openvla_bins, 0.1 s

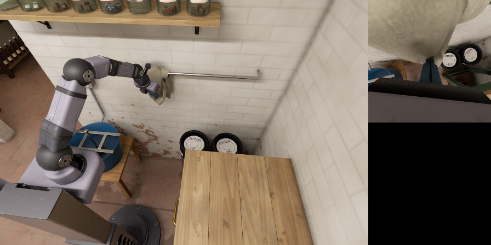R -173 -158 1165, 20 31 93, 88 35 -31, 3. Camera 1829, -2 -63 -78

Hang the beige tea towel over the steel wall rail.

128 128 130 127 128 128 10
